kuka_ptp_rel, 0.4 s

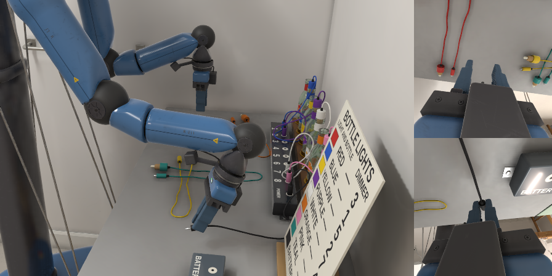R joints 8 26 63 -10 -112 -20, 490 -312 66, -42 -10 -90, 18 -98 2, 12. L joints 6 0 114 0 -113 -6, 420 250 127, 0 0 -100, 0 -100 0, 41. Torso joints 737. Base. Camera 586 -1146 675, -9 90 -43, 99 12 3

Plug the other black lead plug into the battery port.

R: PTP_REL {A1 6.17, A2 -8.63, A3 24.44, A4 5.87, A5 -0.74, A6 -1.08}
R: GRIP(0.4)
L: PTP_REL {A1 -0.06, A2 -0.12, A3 0.23, A4 -0.02, A5 -0.06, A6 0.05}
